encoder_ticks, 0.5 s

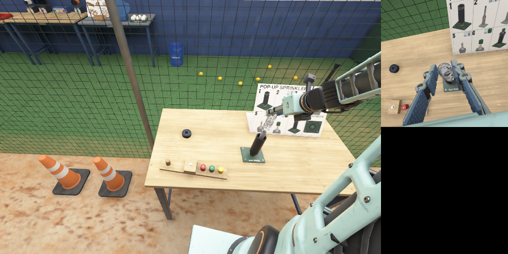R joints 26 11 5 122 57 25 96, 552 -90 330, 60 16 -78, 26 -96 0, 33. Torso joints 441. Base. Camera -2 151 777, 66 14 -74, 21 -98 0
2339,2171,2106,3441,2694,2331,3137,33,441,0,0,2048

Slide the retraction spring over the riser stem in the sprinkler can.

2378,2233,2152,3467,2842,2278,2964,27,441,0,0,2048
